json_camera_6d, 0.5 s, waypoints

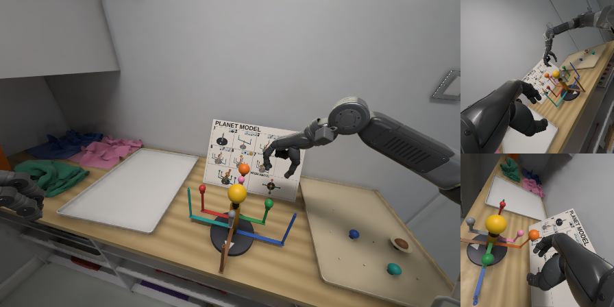R 146 50 473, -9 86 51, -77 -38 51, 45, tips 15 17 124, 24 77 125, 6 76 125, -10 39 63, -21 39 58. L -280 91 189, 24 62 74, -68 66 -33, 42, tips 15 -18 124, 24 -75 125, 6 -75 125, -10 -40 66, -22 -39 59. Base. Head -23 23. Camera 1275, 7 -84 -53
{"right": {"position": [0.146, 0.050, 0.473], "rotation": [-0.631, 0.344, -0.695, -0.770, -0.383, 0.510], "gripper": 0.045, "thumb": [0.015, 0.017, 0.124], "index": [0.024, 0.077, 0.125], "middle": [0.006, 0.076, 0.125], "ring": [-0.010, 0.039, 0.063], "little": [-0.021, 0.039, 0.058]}, "left": {"position": [-0.280, 0.091, 0.189], "rotation": [0.694, 0.425, -0.582, -0.679, 0.656, -0.330], "gripper": 0.042, "thumb": [0.015, -0.018, 0.124], "index": [0.024, -0.075, 0.125], "middle": [0.006, -0.075, 0.125], "ring": [-0.010, -0.040, 0.066], "little": [-0.022, -0.039, 0.059]}, "base": [0.000, 0.000, 0.000], "head": [-0.398, 0.399]}

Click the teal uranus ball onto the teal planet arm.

{"right": {"position": [0.325, 0.141, 0.419], "rotation": [-0.781, 0.274, -0.562, -0.620, -0.450, 0.642], "gripper": 0.045, "thumb": [0.015, 0.017, 0.124], "index": [0.024, 0.077, 0.125], "middle": [0.006, 0.076, 0.125], "ring": [-0.010, 0.040, 0.065], "little": [-0.021, 0.039, 0.059]}, "left": {"position": [-0.280, 0.091, 0.189], "rotation": [0.694, 0.426, -0.581, -0.679, 0.655, -0.331], "gripper": 0.042, "thumb": [0.015, -0.018, 0.124], "index": [0.023, -0.076, 0.126], "middle": [0.006, -0.076, 0.125], "ring": [-0.010, -0.040, 0.065], "little": [-0.021, -0.039, 0.059]}, "base": [0.000, 0.000, 0.000], "head": [-0.398, 0.399]}
